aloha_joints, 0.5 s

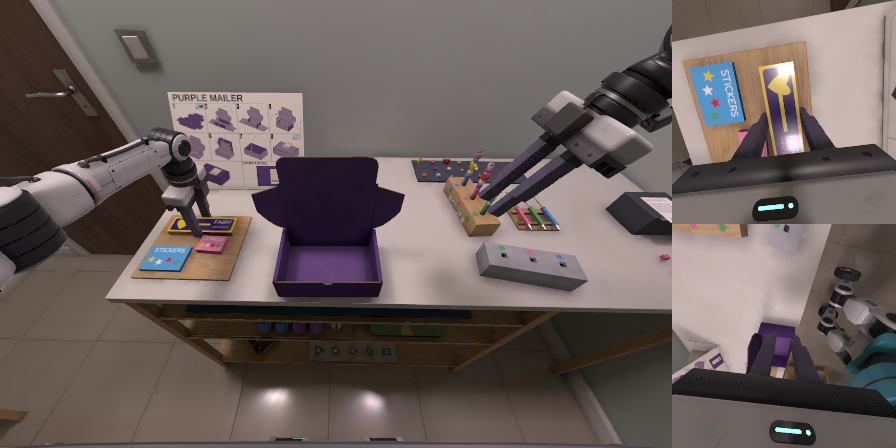R joints 84 63 -65 95 110 -96 -55, 460 -275 1040, 0 43 -90, -100 0 0, 29. L joints 77 30 -88 39 78 -80 -81, 615 390 804, 0 14 -99, 100 -2 0, 56. Torso joints 360. Base. Head 0 48. Camera 149 0 1327, 67 0 -74, 0 -100 0
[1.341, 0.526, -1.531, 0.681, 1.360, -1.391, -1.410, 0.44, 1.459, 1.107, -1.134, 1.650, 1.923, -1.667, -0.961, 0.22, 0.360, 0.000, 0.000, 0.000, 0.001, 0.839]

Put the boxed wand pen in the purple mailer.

[1.431, 0.641, -1.500, 0.956, 1.351, -1.538, -1.273, 0.36, 1.459, 1.106, -1.134, 1.649, 1.922, -1.668, -0.961, 0.22, 0.360, 0.000, 0.000, 0.000, -0.001, 0.838]
